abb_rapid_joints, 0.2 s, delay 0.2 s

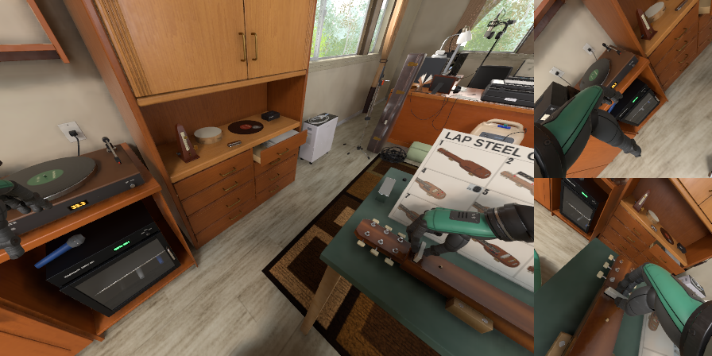R joints 78 106 -83 120 115 -46 -44, 384 -371 894, 0 1 -100, 70 71 1, 3, tips 16 37 124, 24 55 125, 6 55 125, -11 43 56, -22 42 51. L joints 113 116 -90 135 68 -78 48, 364 452 1008, 1 -1 -100, -88 -47 0, 96, tips 15 12 123, 21 -106 124, 4 -106 125, -13 -107 122, -28 -104 102. Torso joints 228. Base. Head 0 30. Camera 154 0 1290, 78 0 -62, 0 -100 0
T_ROB_R: MoveAbsJ [77.6,105.6,-82.5,119.7,114.6,-46.2,-43.9], vmax, fine, tool0;
T_ROB_R: g_MoveTo 2.8;
T_ROB_R: Set_thumb [15.8,36.8,124.3];
T_ROB_R: Set_index [24.0,54.7,125.2];
T_ROB_R: Set_middle [6.3,54.5,125.0];
T_ROB_R: Set_ring [-10.5,42.9,55.6];
T_ROB_R: Set_little [-22.1,41.9,50.6];
T_ROB_L: MoveAbsJ [113.2,115.5,-89.7,134.8,68.2,-78.5,47.6], vmax, fine, tool0;
T_ROB_L: g_MoveTo 96.0;
T_ROB_L: Set_thumb [15.1,12.0,123.1];
T_ROB_L: Set_index [21.1,-105.7,124.2];
T_ROB_L: Set_middle [4.0,-106.2,125.3];
T_ROB_L: Set_ring [-12.5,-106.9,121.6];
T_ROB_L: Set_little [-28.2,-104.4,102.2];
Set_torso [227.6];
Set_base [0.0,0.0,0.0];
Set_head [0.0,30.0];

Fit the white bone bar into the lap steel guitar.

T_ROB_R: MoveAbsJ [77.2,105.3,-83.0,119.5,114.5,-45.5,-44.3], vmax, fine, tool0;
T_ROB_R: g_MoveTo 0.0;
T_ROB_R: Set_thumb [18.3,54.7,118.0];
T_ROB_R: Set_index [21.9,45.6,121.5];
T_ROB_R: Set_middle [5.7,45.8,121.1];
T_ROB_R: Set_ring [-10.8,43.2,55.3];
T_ROB_R: Set_little [-21.4,41.0,51.3];
T_ROB_L: Set_thumb [15.0,12.0,123.1];
T_ROB_L: Set_middle [3.9,-106.2,125.3];
T_ROB_L: Set_ring [-12.6,-106.9,121.5];
Set_base [0.0,0.1,0.0];
